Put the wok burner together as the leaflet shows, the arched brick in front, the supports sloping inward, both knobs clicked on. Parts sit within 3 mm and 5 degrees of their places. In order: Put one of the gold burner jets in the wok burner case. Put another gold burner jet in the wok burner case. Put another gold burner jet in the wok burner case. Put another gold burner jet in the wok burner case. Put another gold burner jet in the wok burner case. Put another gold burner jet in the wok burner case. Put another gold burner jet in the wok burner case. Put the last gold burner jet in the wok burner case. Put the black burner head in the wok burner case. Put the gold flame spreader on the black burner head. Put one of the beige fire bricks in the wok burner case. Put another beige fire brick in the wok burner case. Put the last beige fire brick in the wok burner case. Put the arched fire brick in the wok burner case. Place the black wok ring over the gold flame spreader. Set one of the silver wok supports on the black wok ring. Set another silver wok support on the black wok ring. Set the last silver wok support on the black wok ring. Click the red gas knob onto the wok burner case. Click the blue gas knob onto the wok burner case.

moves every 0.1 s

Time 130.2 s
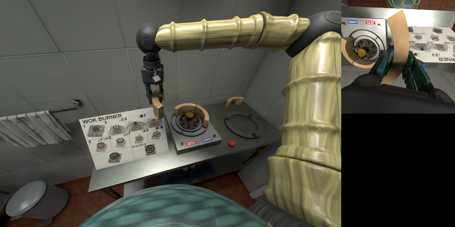C544 R487578360499600500400499493030e605517347

R541500543500475499500e534526497
R541514543501486499500e531525496
R536530539501494499500e527528498
R529544531
R521555522
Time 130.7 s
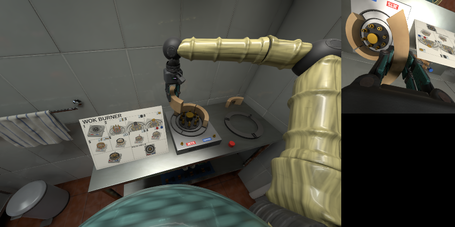C544 R506594380500600500403500474030e621532346

R513559514e509528505
R507561508e504530508
R503560504e502527508
R501554501e499524508
R500544499e497521507
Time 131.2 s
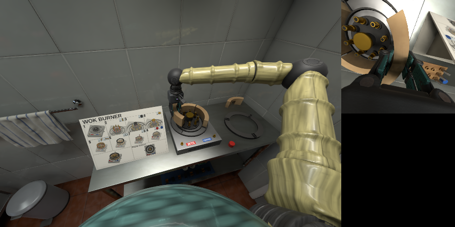C544 R509626383500600500404500474030e623547350

R499532499
R499522499
R499513499
R499507499
R499502500
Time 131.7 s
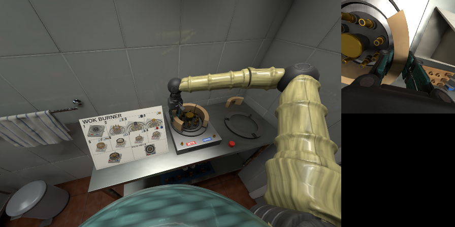C544 R509636383500600500403500474030e622552352

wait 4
R500498499
hold
hold
hold
R499500500
R499502500500501500500
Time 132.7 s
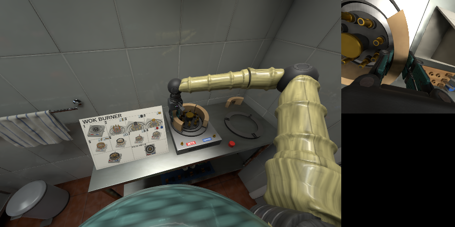C544 R509637383500600500403500474030e622552352

R499504500
R499504500
R499504499
R500504499
R500503499
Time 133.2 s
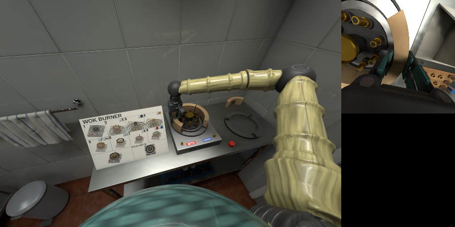C544 R509640383500600500403500475030e622553353

R500501500
R499499500e499503501
R499499499
hold
hold
R500501499500500500512
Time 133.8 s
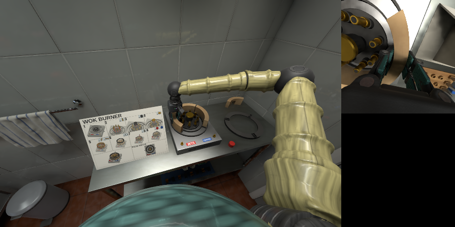C544 R509641383500600500403500474030e622554353

hold
hold
R500500500
R500494500
R499484500
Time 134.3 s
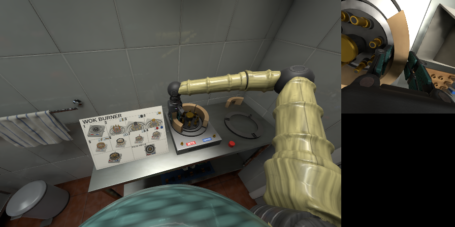C544 R509640383500600500403500474042e622554353

R499474500e503489496
R500466499e504488495
R500467499
R499475500500500500500
R499484500
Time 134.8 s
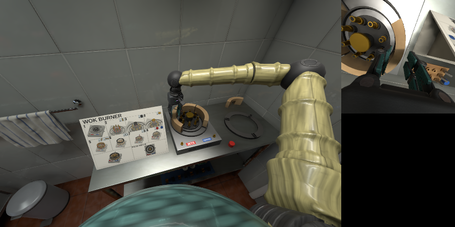C544 R509625383500600500403500474042e623547351

R499490500
R500494500
hold
hold
hold
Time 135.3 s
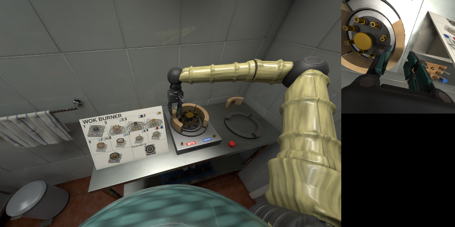C544 R509622383500600500403500474042e623546350

R499500500 B500500495
B500500481
B500500464
R502499499 B500500449
R503499499 B500500442
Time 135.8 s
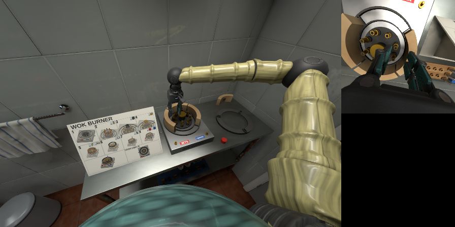C544 R509622383500600500403500475042e623545350

B500500443
B500500450
R498500499 B500500465
B500500483
R497500500
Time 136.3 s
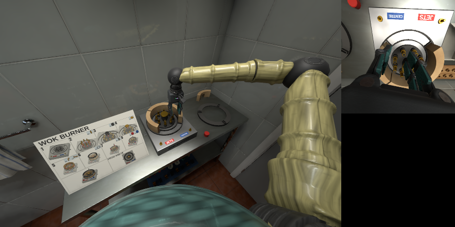C543 R509622383500600500403500474042e623546350

hold
hold
hold
R500500500
hold
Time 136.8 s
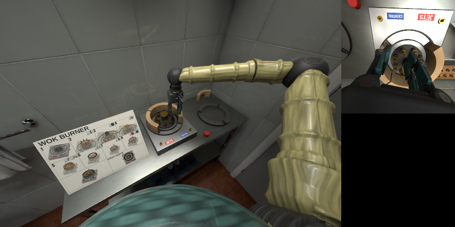C544 R509622383500600500403500474042e623545350

hold
hold
hold
R505501508500501500503
R512502518500502500500
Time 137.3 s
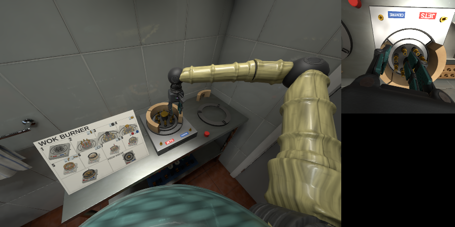C544 R510622386500600500403500475045e623546350

R521504530500506500500
R529506541501511501500e512508494
R534507549501517501500e513510494
R536508552502520501500e510511496
R537508554502521501500e508509497
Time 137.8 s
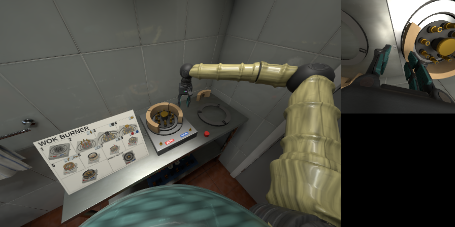C544 R527626410499600501400499502045e629550347

R537508554502522501500e504508499
R536508554502522501500e501508501
R537508554502522501500e498507503
R537508554502522501500e496509505
R537508554502522501500
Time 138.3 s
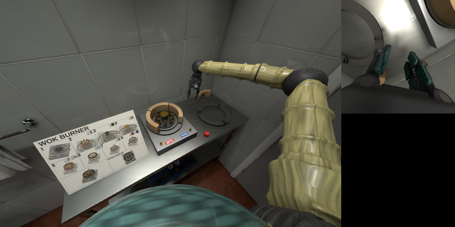C544 R547631440497600503409496542045e629555348

R536508554502522501500
R536508555502522502500e486511511
R537508555502522502500e483514513
R537508554502522501500e478512514
R535507553502521501500e473514516
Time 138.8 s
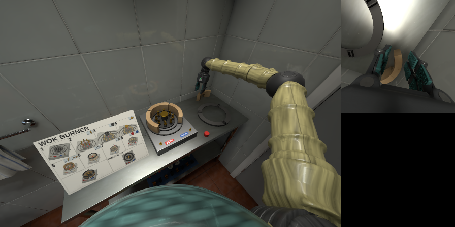C544 R568635469495600506434492575045e619560355

R532508550502518501500
R528508542502513501500
R522507534502508500500
R515509522
R507510512
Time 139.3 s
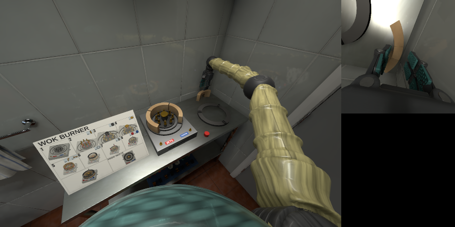C544 R581640487495600508448491585045e602569364

R502509505
R500505502
hold
hold
hold
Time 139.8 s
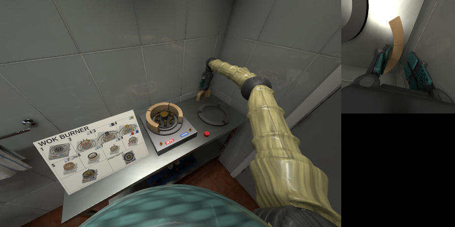C544 R581642488495600509448490585045e600571365

R499500500
hold
hold
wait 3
R499499499
hold
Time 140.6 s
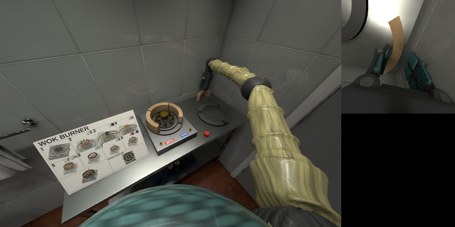C544 R581642488495600509448490585045e600571365

hold
hold
R499505499
R498512498
R498518499
R499520500
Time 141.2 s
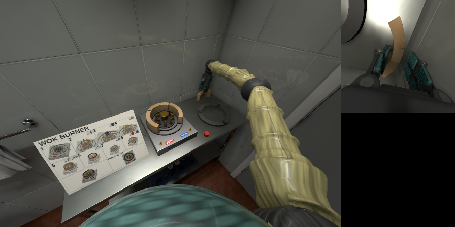C544 R580646488495600509448490585045e600572365

R499520500
R499516500e500511501
R500511499e500510500
R500508499
hold
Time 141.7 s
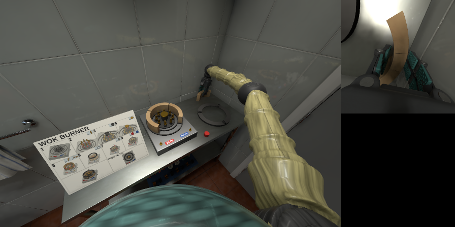C544 R580655488495600509448490585045e599578365

hold
hold
hold
R500500500500500500460
R499500500500500500460
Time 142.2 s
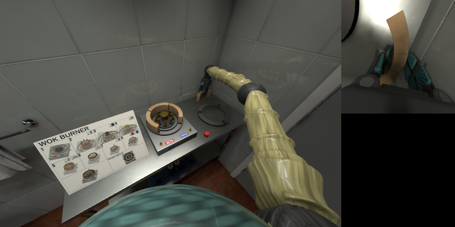C544 R580655488495600509448490585042e599578365

R499499499500500500460
R499500500500500500490
R499499500501500500490
R498491499501500501490
R496480495501500501490
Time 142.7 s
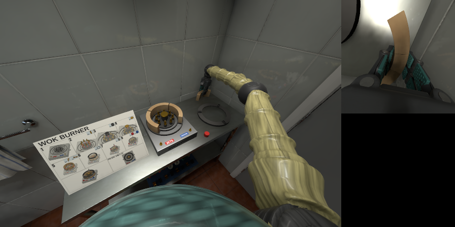C544 R580655487495600508448490585031e600577365

R490466484501502500500
R483457471500506500500
R477461463500517500500e537470481
R474470461500527501500e532474482
R475480462499532501500e524476484
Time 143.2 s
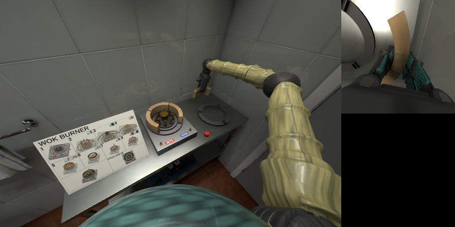C544 R570637471498599512475488596031e617562356

R476482463499534501500e517477487
R476483462499534501500e513480489
R476483462499534501500e510480490
R476484463499535501500e508482491
R477484464500535501500e506482492
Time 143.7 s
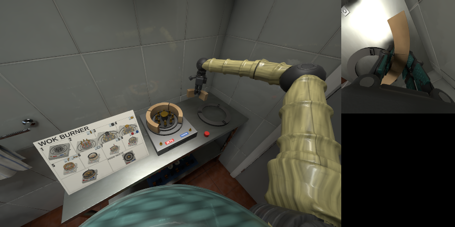C544 R557630451504599511539488591031e625551350

R476485463500535501500e504483493
R476484463499534501500e501484495
R476484463499534501500e499484496
R476484464499535502500e499484496
R476484463499535502500e498484496
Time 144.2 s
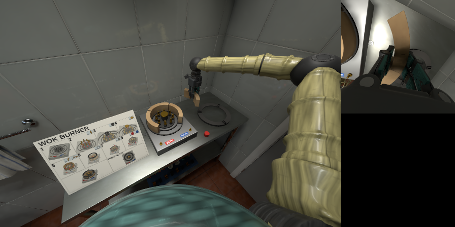C544 R545623431507599508587490549031e627542346

R476484463499534501500e498485496
R475485463499534501500e496485497
R475484463499535502500e496484497
R476484463499535502500e497485496
R476483463499535502500e496484496
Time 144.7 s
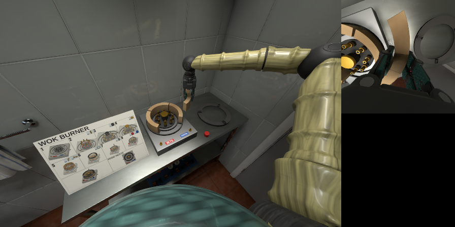C544 R533616411508600502599492486031e626534344

R476485463499535502500e495484496
R475485463499535502500e495484496
R475486463499534502500e495484496
R475487463499534502500e494483496
R473489460499534502500e493483496
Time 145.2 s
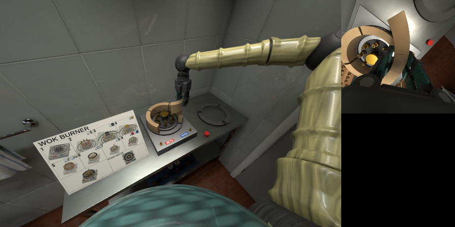C544 R521610393505600498575495434031e623525342

R471492455499531502500e491483497
R469500454500520502500e488486500
R470511455500510501500e484491505
R478527467499504500500e485501510
R486539480e486511514
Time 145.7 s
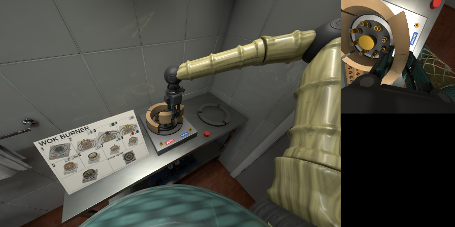C543 R506618370502600496549496413031e616519344

R494542492e490516514
R498538498e493516512
R499529500e495513509
R499519500e497509506
R499510500
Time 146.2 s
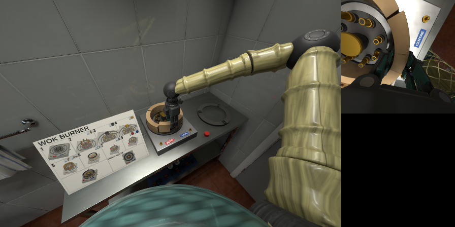C544 R505634368502600496549495413031e612527349

R500505500
hold
hold
hold
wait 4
R499501499501500500500
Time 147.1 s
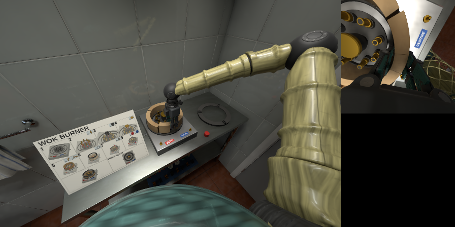C544 R505636368502600496549496413031e612527350

R499504499
R500504499
R500504500
R500505500
R499505499
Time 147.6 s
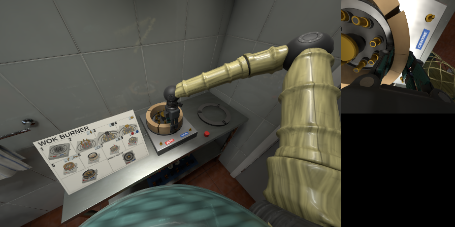C544 R505639368502600496549496413031e611528351

R499503499
R500501500
R500500500
hold
hold
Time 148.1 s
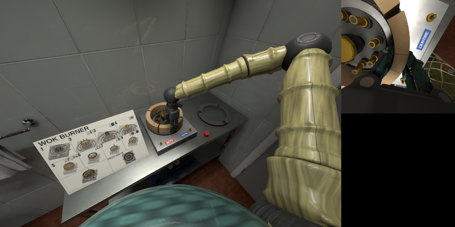C544 R505640368502600497549496413031e610529351

R499500499500500501522
hold
R500500500499500500500
hold
R500496500e503500499
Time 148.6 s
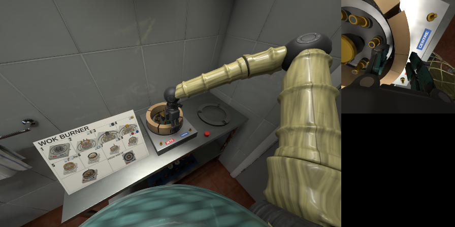C544 R505640368501600496549496413053e610529351

R500487499e504497497
R501477501e507492493
R504469504e510488489
R512471512e516491487
R525478525e523498486
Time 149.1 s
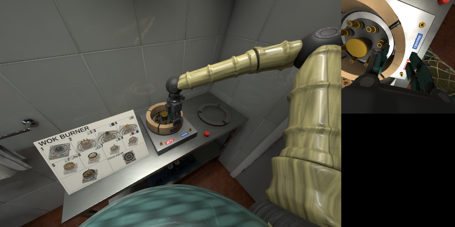C543 R509627372501600496549496413053e616525347

R536490536500502500500e527507487
R542500543501504500500e527511488
R545507545501506499500e524513490
R544510545501507499500e520514492
R544511546501507500500e518514493
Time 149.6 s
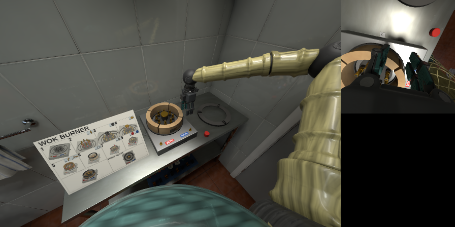C544 R532629396501600497541497409053e629531341

R544511546501506500500e515514495
R545511545501506500500e512513496
R545512546502506499500e509513498
R545512546502507499500e507514500
R544511546502507499500e504513502
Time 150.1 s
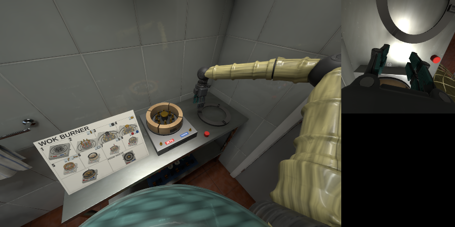C544 R557635421500600498530498405053e635539339

R544511546502506500500e501513504
R545512546501506500500e499514505
R544511545501507500500e496515508
R542511543502506499500e494514509
R537510539502505499500e492513510
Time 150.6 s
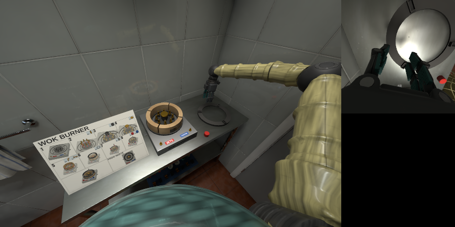C544 R581641445499600499519499402053e634547342

R529509532
R520509523
R512510513
R505510506
R500507502
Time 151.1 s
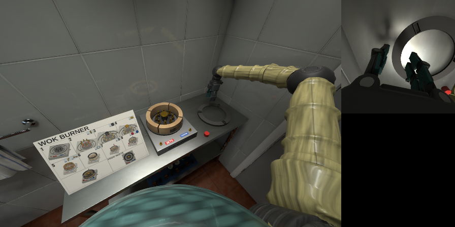C544 R589646454500600500518500402053e630552346

R498504500501501500500
hold
R499500500
hold
hold
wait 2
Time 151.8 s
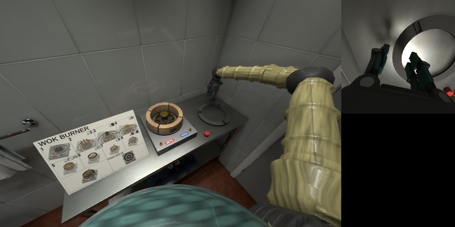C544 R589647454500600500517500401053e630552347

R499508499
R499517499e499509503
R499524499e499514504
R499526500
R499526499
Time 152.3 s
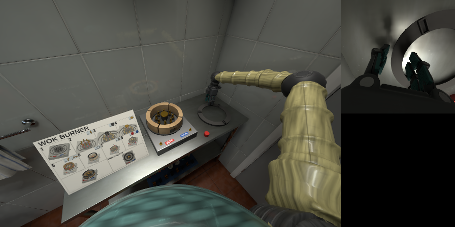C544 R589658453500600500517500401053e629557348

R499523499
R500517499
R500511500
R500504500
hold
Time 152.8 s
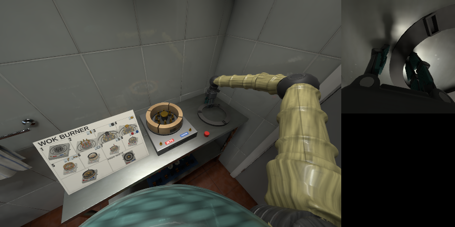C544 R589665453500600500517500401053e628560350

hold
hold
R500500500500500500460
R500500500500500500460
R499499499500500499460
R499500500500500500462
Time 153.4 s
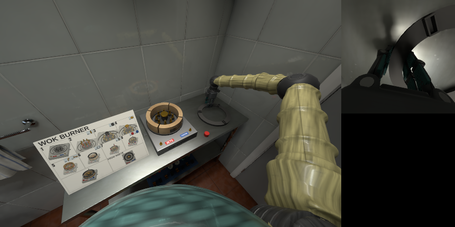C544 R589665453500600500517500401036e628560350

R499499500500500500500
R499496499502500500500
R499491499504500500500e510496492
R500480497508500501500e519491485
R500470495512500502500e527484477
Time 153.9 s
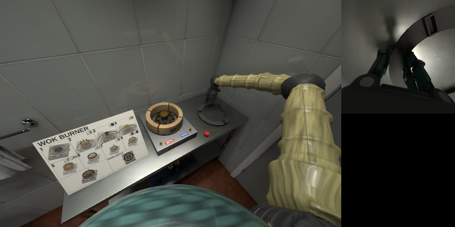C544 R589663453499600506517506402036e632558346

R500462492515500503500e533481470
R501460489516500503500
R502460487516500503500
R502461485515499503500
R502463482515499503500e534496461
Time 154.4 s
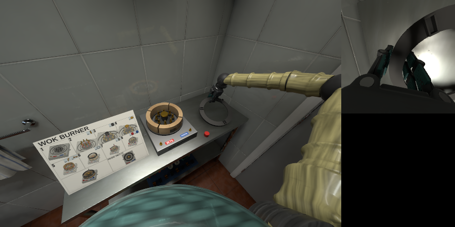C544 R590644448494593537516537408036e650550328

R503464480515500503500e534501459
R504463477515500503500e532506459
R504465475515500503500
R504468474515500503500
R503470472515499503500
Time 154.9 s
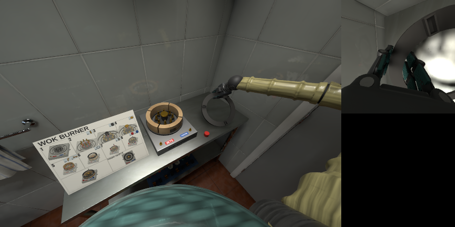C544 R592627436489576564513565425036e668554305

R504473471514499503500
R505475470514500503500
R505477468515500502500
R504479467515500502500
R505481465515500503500
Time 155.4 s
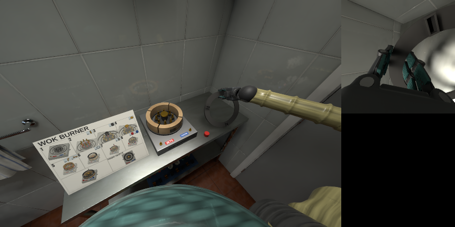C544 R594615422486554583509584447036e680570280

R505484465514500503500
R505486468512500502500
R503487472510499502500
R502489480507499501500
R500491487504500501500
